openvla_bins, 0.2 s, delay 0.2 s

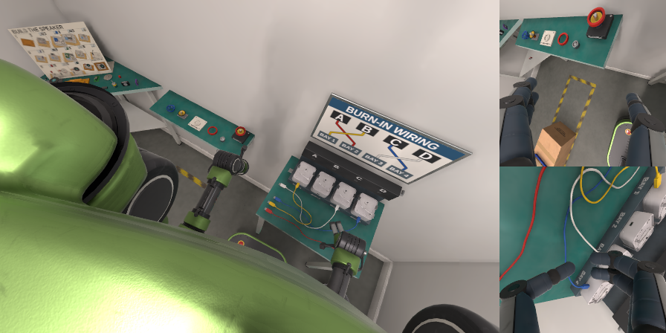R 372 281 874, 14 -20 97, -20 -96 -17, 19, tips 0 -19 130, 12 17 130, -12 17 130. L -81 -27 915, -28 -19 94, 85 41 34, 126, tips 0 75 145, 12 -74 147, -12 -74 147. Base. Camera 998, 0 -43 -90

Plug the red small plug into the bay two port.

142 146 123 110 132 152 38 128 128 128 128 128 128 128 128 128 128 128 128 128 128 128 255 128 128 128 128 128 128 128 128 128 128 128 128
